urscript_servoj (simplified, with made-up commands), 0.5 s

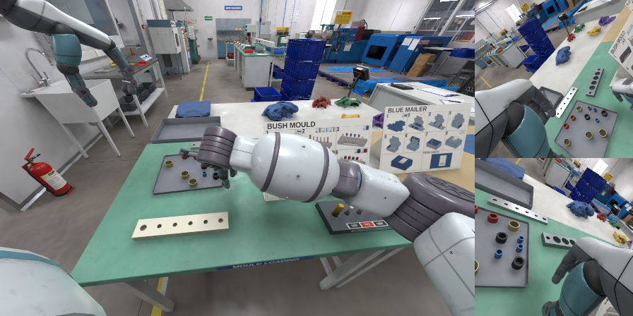R joints 105 6 -84 112 41 -102 91, 579 239 937, 0 0 -100, 99 11 0, 21, tips 21 29 154, 23 87 155, 9 55 93. L joints 15 80 63 128 92 -103 29, 448 488 1254, 0 0 -100, -100 0 0, 75, tips 22 -10 153, 30 -106 155, 6 -105 154. Torso joints 413. Base. Head 26 39. Camera 221 37 1375, 70 33 -64, 43 -90 0
right: servoj([1.8279, 0.1067, -1.4723, 1.9591, 0.7111, -1.7822, 1.5910])
right: rq_move(209)
right: set_thumb([0.021, 0.029, 0.154])
right: set_index([0.023, 0.087, 0.155])
right: set_middle([0.009, 0.055, 0.093])
left: servoj([0.2699, 1.3926, 1.0984, 2.2267, 1.6076, -1.7993, 0.5131])
left: rq_move(94)
left: set_thumb([0.022, -0.010, 0.153])
left: set_index([0.030, -0.106, 0.155])
left: set_middle([0.006, -0.105, 0.154])
set_torso([0.413])
set_base([0.000, 0.000, 0.0000])
set_head([0.4470, 0.6893])

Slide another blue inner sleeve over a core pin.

right: servoj([1.8662, -0.1412, -1.5439, 1.6260, 0.7102, -1.7207, 1.6640])
right: rq_move(210)
right: set_index([0.023, 0.087, 0.154])
left: servoj([0.2717, 1.3941, 1.0999, 2.2256, 1.6103, -1.7985, 0.5145])
set_torso([0.411])
set_base([0.000, 0.000, 0.0001])
